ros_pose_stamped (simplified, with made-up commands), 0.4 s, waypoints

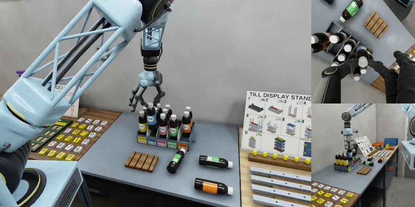R 651 -269 252, -2 7 -100, -38 92 7, 21, tips 0 -24 175, 30 94 176, 0 21 177, -30 94 176. Base. Camera -228 -406 717, 88 11 -47, 9 -99 -6
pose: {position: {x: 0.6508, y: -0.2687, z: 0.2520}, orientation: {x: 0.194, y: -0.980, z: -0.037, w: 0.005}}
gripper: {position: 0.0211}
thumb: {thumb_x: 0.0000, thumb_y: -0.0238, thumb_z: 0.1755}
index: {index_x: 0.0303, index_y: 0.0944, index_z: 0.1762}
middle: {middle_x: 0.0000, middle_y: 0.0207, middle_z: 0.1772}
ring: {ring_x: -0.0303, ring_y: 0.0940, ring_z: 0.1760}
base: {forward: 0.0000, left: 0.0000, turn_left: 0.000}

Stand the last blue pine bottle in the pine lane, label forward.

pose: {position: {x: 0.6632, y: -0.2707, z: 0.2225}, orientation: {x: 0.188, y: -0.982, z: -0.035, w: 0.006}}
gripper: {position: 0.0065}
thumb: {thumb_x: 0.0000, thumb_y: -0.0108, thumb_z: 0.1711}
index: {index_x: 0.0303, index_y: 0.0943, index_z: 0.1763}
middle: {middle_x: 0.0000, middle_y: 0.0012, middle_z: 0.1699}
ring: {ring_x: -0.0303, ring_y: 0.0940, ring_z: 0.1759}
base: {forward: -0.0003, left: 0.0000, turn_left: 0.001}
